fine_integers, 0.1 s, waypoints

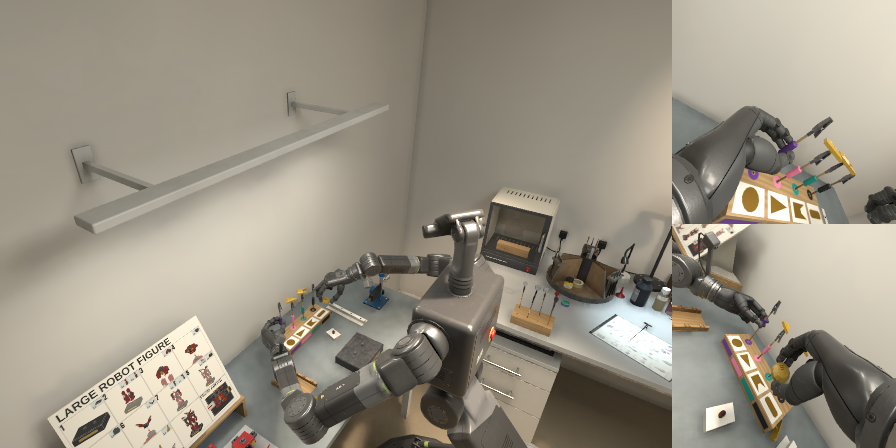R 518 -79 927, 28 24 -93, 71 60 37, 28, tips 16 25 124, 24 68 125, 7 70 125, -10 41 61, -21 40 55. L 612 90 887, 29 -96 -5, -96 -29 0, 8, tips 15 -36 124, 23 -59 126, 6 -59 125, -10 -42 58, -21 -40 53. Base. Camera -230 941 1961, 50 -72 -48, -82 -57 0
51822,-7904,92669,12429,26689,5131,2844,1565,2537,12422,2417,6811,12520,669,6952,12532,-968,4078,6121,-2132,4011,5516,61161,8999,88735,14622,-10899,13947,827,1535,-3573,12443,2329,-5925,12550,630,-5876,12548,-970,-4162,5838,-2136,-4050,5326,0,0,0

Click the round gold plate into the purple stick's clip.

51802,-7841,92581,12340,26767,5105,1439,1521,3039,12347,2341,6597,12462,661,6719,12465,-981,4054,6176,-2102,4009,5509,61200,8727,87881,14624,-10899,13948,0,1517,-4050,12263,2354,-5720,12425,609,-5700,12456,-980,-4182,5810,-2057,-4029,5493,-11,51,3
